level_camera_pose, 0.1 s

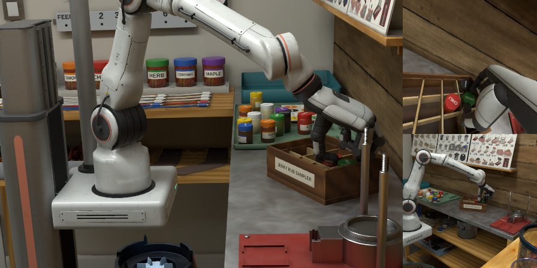R 300 442 1315, 6 99 13, 99 -4 -13, 22, tips 25 36 156, 25 95 157, 9 64 89, -14 61 79, -32 59 72. Base. Camera 509, -1 26 96, 100 4 0
R575610579506599513599496487022t500500500i500500500m500500500r500500500l500500500 B500500500

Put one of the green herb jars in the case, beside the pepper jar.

R575609579506599513599496487023i500501500l501500501
